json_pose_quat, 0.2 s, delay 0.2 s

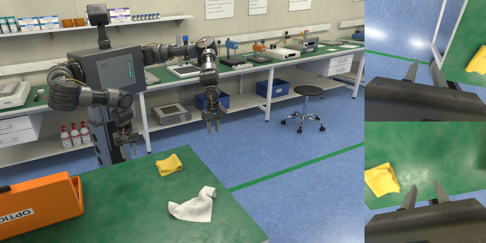R 415 -169 125, 0 0 -100, -38 -93 0, 43. L 574 256 133, 0 0 -100, -37 -93 0, 35. Base. Camera 1352 -677 777, -66 61 -43, 70 71 -6
{"right": {"position": [0.415, -0.169, 0.125], "rotation": [0.000, 0.981, -0.193, -0.002], "gripper": 0.043}, "left": {"position": [0.574, 0.256, 0.133], "rotation": [0.000, -0.982, 0.191, -0.001], "gripper": 0.035}, "base": [0.000, 0.000, 0.000]}

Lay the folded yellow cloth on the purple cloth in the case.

{"right": {"position": [0.449, -0.093, 0.114], "rotation": [-0.001, 0.981, -0.193, -0.001]}, "left": {"position": [0.574, 0.256, 0.132]}}
